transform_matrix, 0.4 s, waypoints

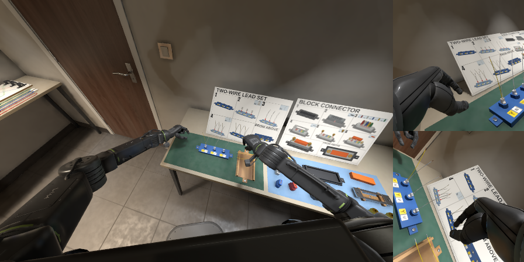R 459 -292 140, 28 -12 -95, 95 15 26, 1, tips 12 29 105, 14 49 105, 5 37 62, -8 34 55, -18 33 50. L 593 -4 97, 3 -69 -73, -73 48 -48, 8, tips 13 -24 105, 13 -54 105, 5 -37 62, -8 -34 55, -18 -33 50. Base. Camera 129 -9 696, 63 -7 -77, -11 -99 0
right matrix: -0.112 0.952 0.283 0.459 0.981 0.152 -0.124 -0.292 -0.161 0.264 -0.951 0.140; gripper: 0.001; thumb: 0.012 0.029 0.105; index: 0.014 0.049 0.105; middle: 0.005 0.037 0.062; ring: -0.008 0.034 0.055; little: -0.018 0.033 0.050
left matrix: -0.684 -0.729 0.027 0.593 -0.543 0.485 -0.686 -0.004 0.487 -0.484 -0.727 0.097; gripper: 0.008; thumb: 0.013 -0.024 0.105; index: 0.013 -0.054 0.105; middle: 0.005 -0.037 0.062; ring: -0.008 -0.034 0.055; little: -0.018 -0.033 0.050
base: 0.000 0.000 0.000

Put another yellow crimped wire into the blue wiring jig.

right matrix: 0.143 0.979 0.145 0.439 0.971 -0.167 0.168 -0.357 0.189 0.117 -0.975 0.069; gripper: 0.000; ring: -0.008 0.034 0.056
left matrix: -0.684 -0.729 0.027 0.593 -0.543 0.484 -0.686 -0.004 0.487 -0.484 -0.727 0.097; gripper: 0.009; middle: 0.005 -0.036 0.061
